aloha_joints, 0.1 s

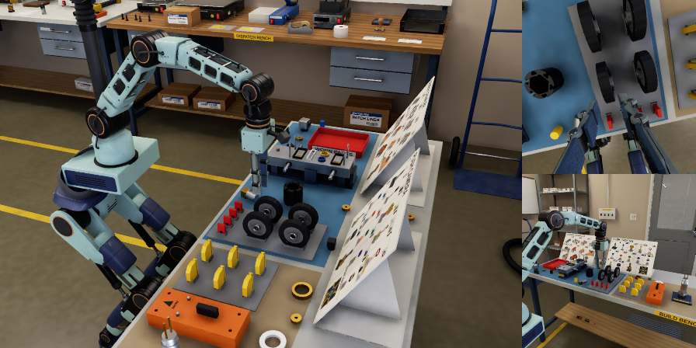R joints 13 37 -3 67 2 76 -12, 604 -145 133, 0 1 -100, -5 -100 -1, 33. Torso joints 245. Base. Camera 984 -1223 848, -28 81 -51, 95 31 -3
[0.225, 0.651, -0.044, 1.167, 0.033, 1.327, -0.213, 0.24, 0.245, 0.000, 0.000, 0.000]

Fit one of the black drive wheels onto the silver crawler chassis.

[0.224, 0.663, -0.043, 1.196, 0.033, 1.286, -0.214, 0.24, 0.245, 0.000, 0.000, 0.000]
